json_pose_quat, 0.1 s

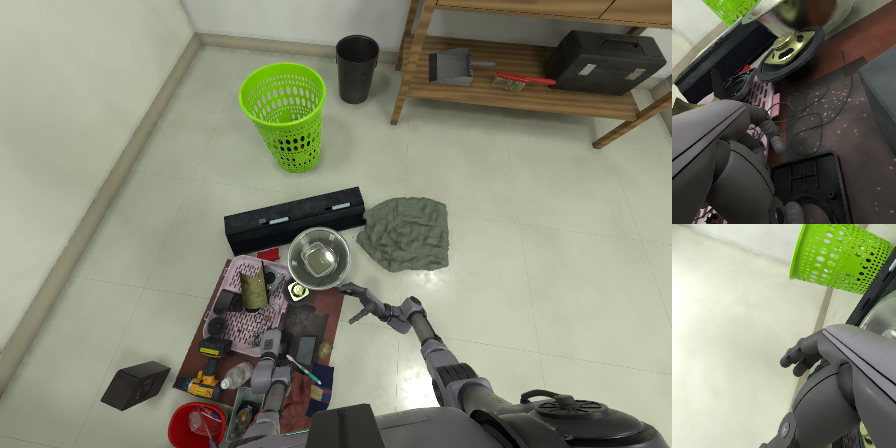R 232 -51 279, -12 94 33, 99 14 -4, 94, tips 15 -8 124, 25 101 125, 5 101 125, -16 101 122, -39 99 105. L 153 243 17, 4 -1 -100, -100 5 -4, 32, tips 15 -14 109, 24 -78 111, 5 -44 75, -11 -40 67, -27 -37 60. Base. Head -9 69. Camera 215 -8 1104, 36 -5 -93, -15 -99 0
{"right": {"position": [0.232, -0.051, 0.279], "rotation": [0.621, -0.393, -0.427, -0.526], "gripper": 0.094, "thumb": [0.015, -0.008, 0.124], "index": [0.025, 0.101, 0.125], "middle": [0.005, 0.101, 0.125], "ring": [-0.016, 0.101, 0.122], "little": [-0.039, 0.099, 0.105]}, "left": {"position": [0.153, 0.243, 0.017], "rotation": [0.012, -0.689, 0.724, -0.019], "gripper": 0.032, "thumb": [0.015, -0.014, 0.109], "index": [0.024, -0.078, 0.111], "middle": [0.005, -0.044, 0.075], "ring": [-0.011, -0.040, 0.067], "little": [-0.027, -0.037, 0.060]}, "base": [0.000, 0.000, 0.000], "head": [-0.150, 1.200]}

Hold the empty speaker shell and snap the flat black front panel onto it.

{"right": {"position": [0.233, -0.051, 0.279], "thumb": [0.015, -0.008, 0.125]}, "left": {"position": [0.153, 0.243, 0.004], "rotation": [0.004, -0.686, 0.727, -0.008]}, "head": [-0.151, 1.200]}
